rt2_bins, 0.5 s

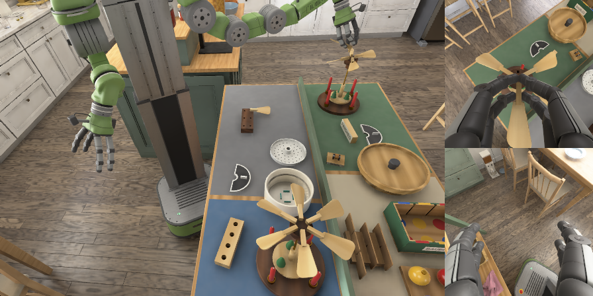R 390 -298 276, 31 -53 -79, -86 -50 0, 126, tips 18 -74 147, 18 74 147, -18 74 147, -18 -74 147. L 219 851 320, 47 17 -86, 38 -93 2, 0, tips 18 5 146, 18 -8 146, -18 -11 147, -18 11 147. Base. Camera 1062 -69 839, -67 21 -71, 37 93 -8

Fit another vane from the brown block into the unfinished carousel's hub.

0 128 128 128 128 128 128 0 128 128 128 128 128 128 128 128 128 128 128 128 128 128 115 128 128 128 255 128 128 128 128 128 128 128 128 128 128 128 128 128 128 128
